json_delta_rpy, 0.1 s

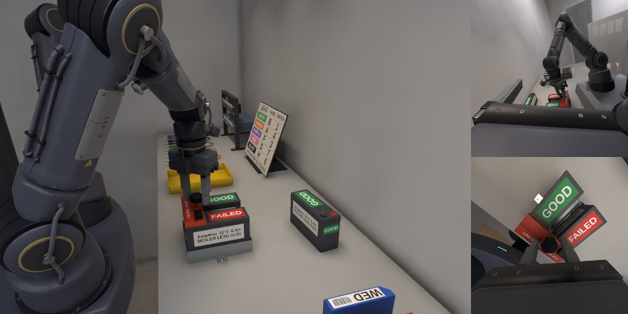R 345 -32 136, 0 0 -100, 66 -75 0, 45. L 323 243 391, 10 -99 -7, -92 -6 -39, 110. Camera 209 -689 484, 32 88 -35, 93 -36 -4

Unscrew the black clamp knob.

{}
